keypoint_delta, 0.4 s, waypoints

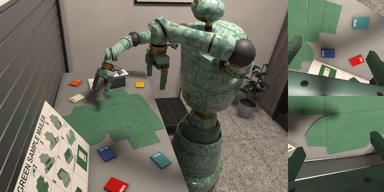R -217 677 1112, -29 84 -46, 66 -17 -73, 110. L 68 449 836, 0 100 0, 40 0 -92, 110. Base. Camera 790, 2 53 85, 100 -5 0

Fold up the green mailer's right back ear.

R493508532584520613525553570 L500500500
